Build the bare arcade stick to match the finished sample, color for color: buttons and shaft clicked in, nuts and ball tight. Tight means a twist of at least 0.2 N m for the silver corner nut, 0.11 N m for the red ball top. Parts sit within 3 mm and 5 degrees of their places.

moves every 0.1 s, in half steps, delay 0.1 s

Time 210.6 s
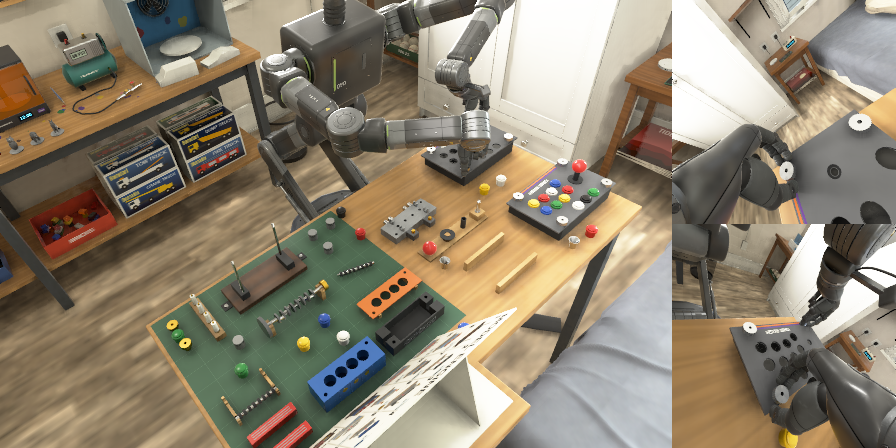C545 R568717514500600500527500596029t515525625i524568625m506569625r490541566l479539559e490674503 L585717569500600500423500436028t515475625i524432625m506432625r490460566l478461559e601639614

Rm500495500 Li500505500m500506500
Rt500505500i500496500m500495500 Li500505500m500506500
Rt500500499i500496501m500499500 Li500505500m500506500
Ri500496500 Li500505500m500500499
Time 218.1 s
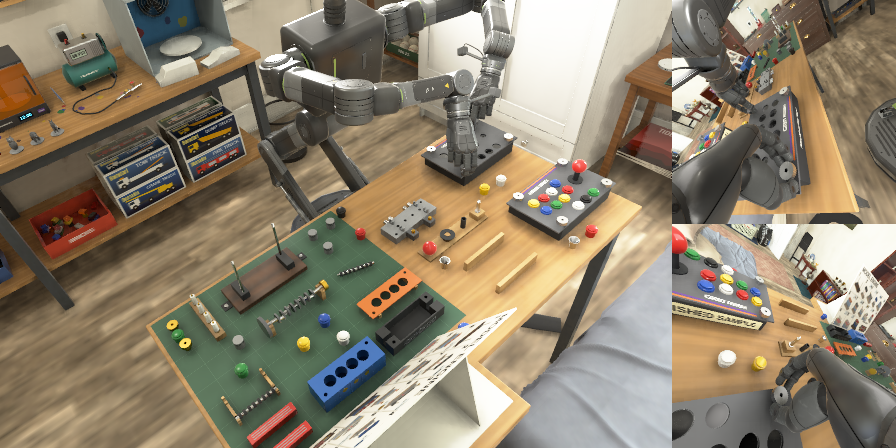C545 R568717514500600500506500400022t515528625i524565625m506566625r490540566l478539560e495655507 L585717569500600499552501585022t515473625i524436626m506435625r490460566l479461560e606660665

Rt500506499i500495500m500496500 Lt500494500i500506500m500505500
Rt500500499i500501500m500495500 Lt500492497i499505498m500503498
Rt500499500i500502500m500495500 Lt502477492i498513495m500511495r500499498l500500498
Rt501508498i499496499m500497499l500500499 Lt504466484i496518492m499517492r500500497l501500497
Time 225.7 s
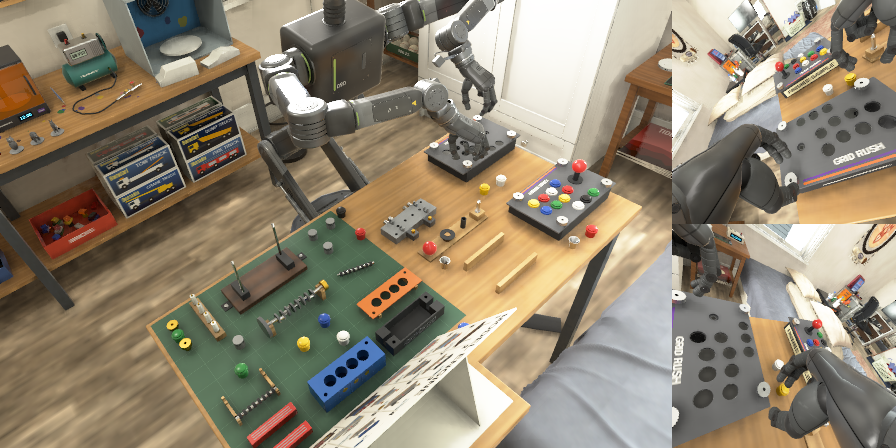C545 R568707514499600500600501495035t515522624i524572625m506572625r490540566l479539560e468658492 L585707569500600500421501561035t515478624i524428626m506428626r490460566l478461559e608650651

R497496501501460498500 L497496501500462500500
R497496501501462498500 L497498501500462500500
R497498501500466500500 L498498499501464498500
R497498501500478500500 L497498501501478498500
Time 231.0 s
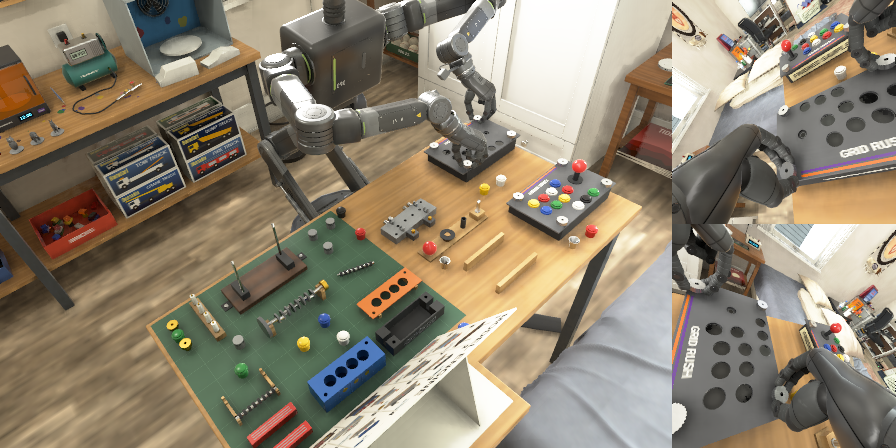C545 R570717518499600500600501497016t515531624i523563625m506563626r490540560l479539555e471662493 L588717573500600501420500559015t519469624i525439626m506439625r490460560l479460554e608654654

R498496499498568499500t502524491i499489497m500487495l500501498e530482513 L500496500498568499500t499467485i496519492m500514493l500499498
R498498499498568499500r500501498 L500496500497568501500e483514561
R498498499500550500500r500501499l500501499 L498496499497550501500t497467484r500499499l500499499
R498498499500526500500t502528488i497487495m499485493l500501499 L498496499498526499500
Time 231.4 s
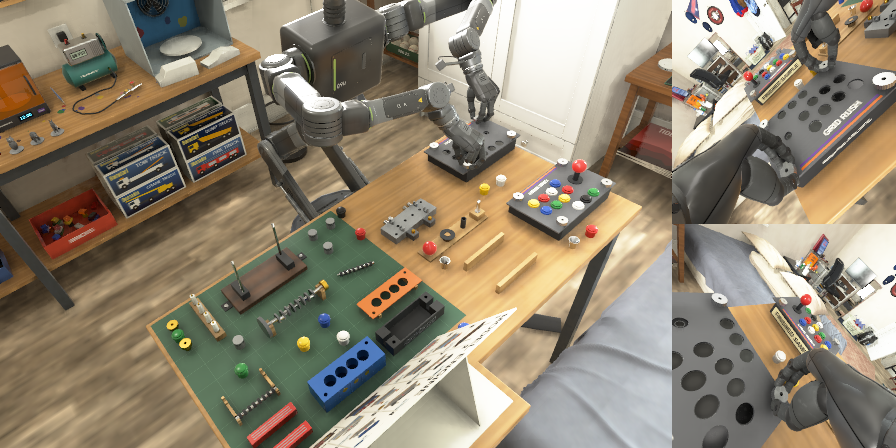C545 R570717518500600500587500452015t516532624i524562625m507562626r490541557l479540552e477659495 L588717573500600500456500590012t521468624i525441626m506441624r490459557l479459552e605658668

Rt503532486i497486495m498483492r499501499
Rt503529488i497488496m498485493r499501499l500501499 Lt494466484r499499499
R498498499t503533486i497486495m499483492
Rt502525491i498489496m500487494
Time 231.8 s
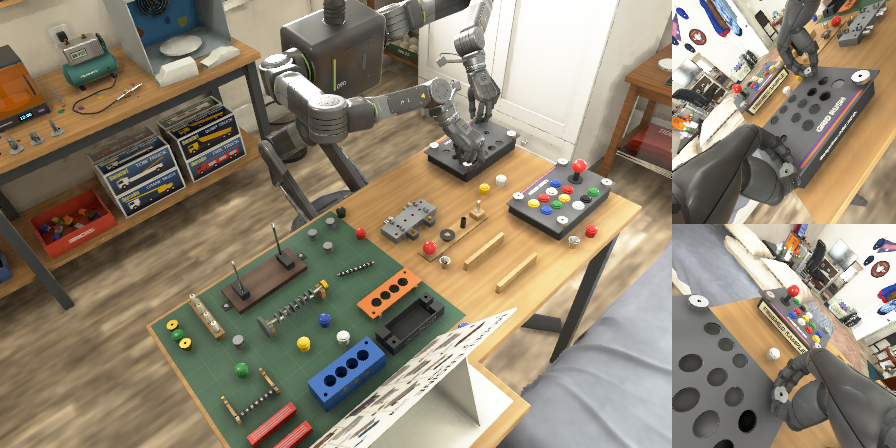C545 R570717518500600500581500442015t515531624i525562625m505562626r490542556l478541551e479659497 L588717573501600500467501594013t522468624i525441626m507439625r490458556l478459551e604658670

Rt500507498i499497499m500496499 Lt492466484r500499500
Rt500499500i500501500m500501500l500499501
Rt500499500i500501500m500502500
Rt500499500i500502500m500502500
Rt500499500i500502500m500503500
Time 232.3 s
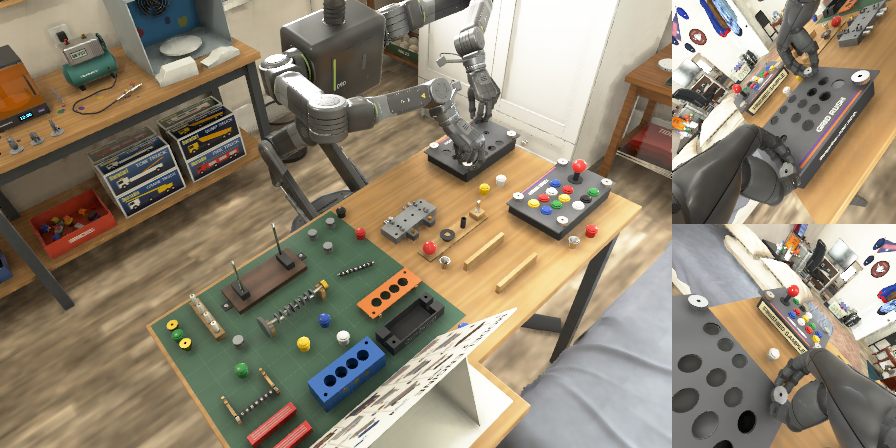C545 R570717518500600499581500442020t516528625i525563625m505563626r490543556l478541551e479659497 L588717573501600499466501594013t522468624i525441626m507439625r490457556l478459551e604658671

Rt499495500i500506500m500506500r500499502l501500501 Lt491466484i496518493
Rt499495499i499505500m501505499r500500504l500500503
Rt499497499i499503500r500499504l501499503 Lt490466484i495517493
Rt500500499r500498506l501497504
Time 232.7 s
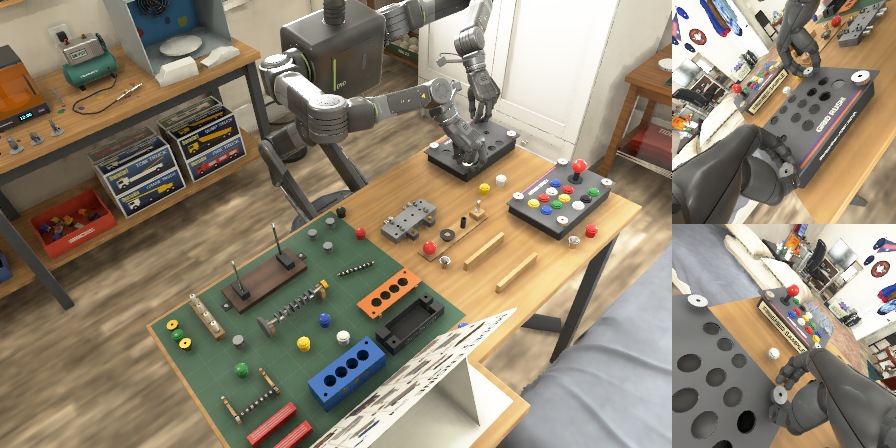C545 R570717518500600499581500442030t515524624i524569625m506569625r490542559l478541554e479659497 L588717573501600499466501594013t521468624i526442626m507439625r490457556l478459551e604658671

Rt500501500r500499505l501498503
Rr500499505l501499503
R499498502500496500500r500500502 Lt491466483
R499498502500480500500r500500502
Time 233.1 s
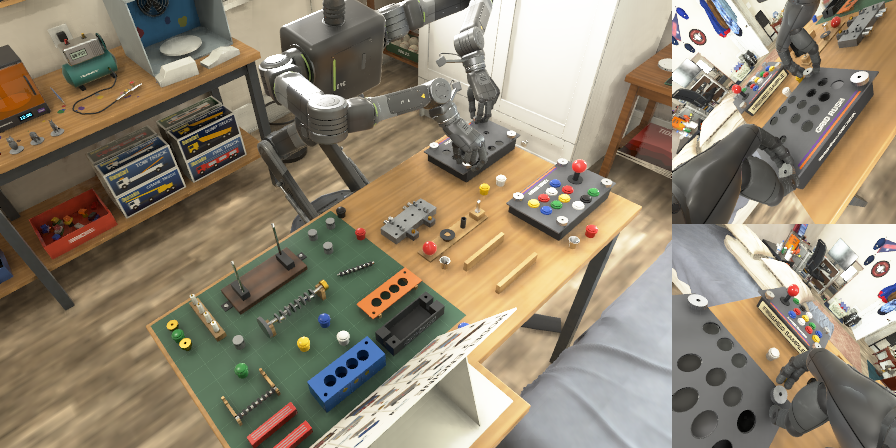C545 R570717518500600500581500442030t515524624i524569625m506569625r490540565l479538558e479659497 L588717572501600499467501594014t519468624i523441626m507438625r490457556l478459551e604658671

R497498501500468500500l500501501
R497498501501474498500
Lt491465483
Rl500500501
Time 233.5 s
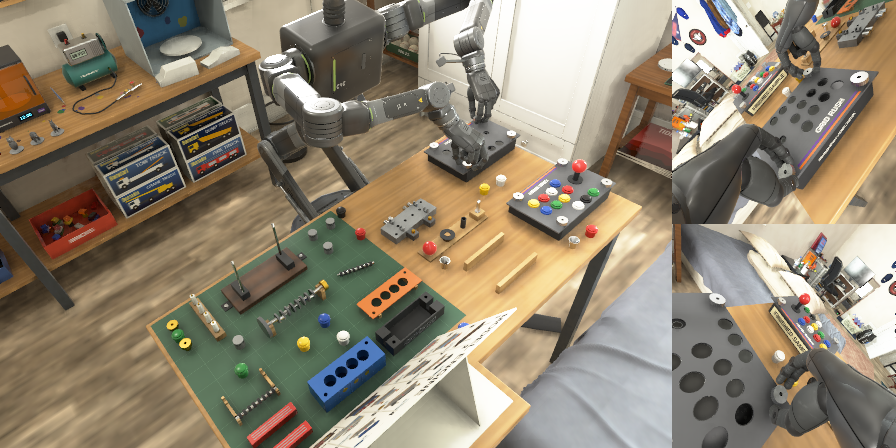C545 R570717518500600500590500456029t515525624i524569625m506569625r490540566l479539559e476660495 L588717572500600499467501594014t518469624i523441626m507438625r490457556l478459551e604658670

hold
Lt491466484i498517493
hold
hold
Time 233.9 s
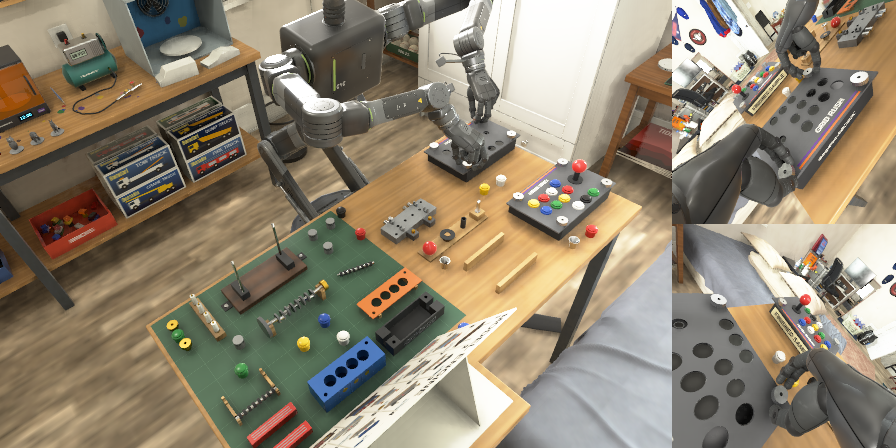C545 R570717518500600500590500456029t515525624i524569625m506569625r490540566l478539560e476660495 L588717573500600499466501594014t517469624i524442625m507437625r490457556l478459551e604658671

Li496514494
R500500500
hold
hold
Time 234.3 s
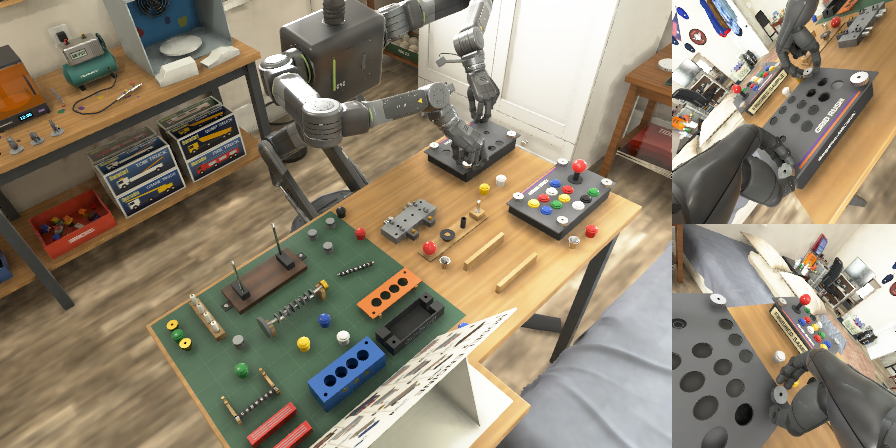C545 R570717518500600500590500456029t515525624i524569625m506569625r490540566l478539560e476660495 L588717572500600499466501594014t516469624i524442625m507437625r490457556l478459551e604658670

hold
Rt500502500i500497500m500497500
Rt500504500i500495500m500495500
Ri500495500
Rt500503500i500495500m500495500
Rt500501500i500495500m500495500
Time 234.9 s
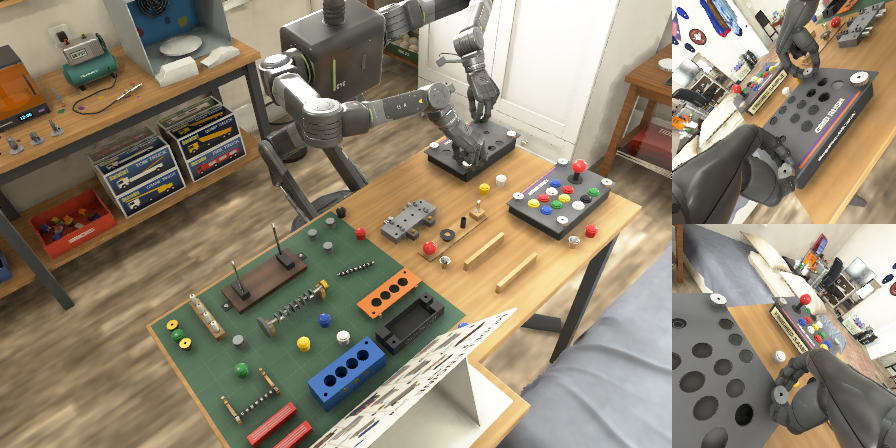C545 R570717518500600500590500456022t515527624i524565625m506565625r490540566l478539560e476660495 L588717572500600499466501594014t516469624i524442625m507437625r490457556l478459551e604658670

Rt500498500i500499500m500495500
Rt500507499i499496499m500497499r500500499
Rt502522494i498490497m500492496r500500497l501500498
Rt502526491i498487495m499489494 Lm498518491
Rr500500497l501500497
